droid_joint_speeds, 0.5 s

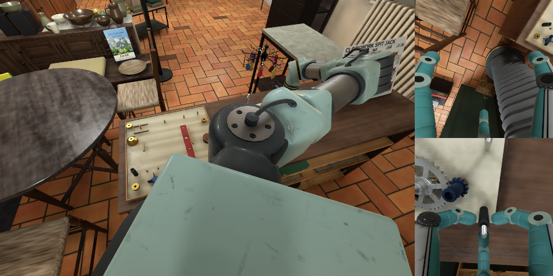R joints 90 130 -123 71 -98 70 -93, -89 -744 59, 0 0 -100, -98 -20 0, 27, tips 0 -21 132, 19 11 132, -19 11 132. L joints 112 20 -94 91 -107 115 -57, 487 56 375, 0 0 -100, 0 -100 0, 142, tips 0 82 147, 71 -41 147, -71 -41 147. Torso joints 386. Base. Head -71 53. Camera 47 -74 652, 19 -57 -80, -95 -33 0

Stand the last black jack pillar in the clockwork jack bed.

[-0.31, 0.11, 0.35, 0.43, -0.07, 0.12, 0.25, 0.81, 0.000, 0.000, 0.000, 0.000, 0.000, 0.000, 0.000, 0.000, 0.000, 0.00, 0.00, 0.00, 0.00, 0.00, 0.00, 0.00, 0.00, 0.000, 0.000, 0.000, 0.000, 0.000, 0.000, 0.000, 0.000, 0.000, 0.001, 0.000, 0.000, 0.000, 0.00, 0.00]
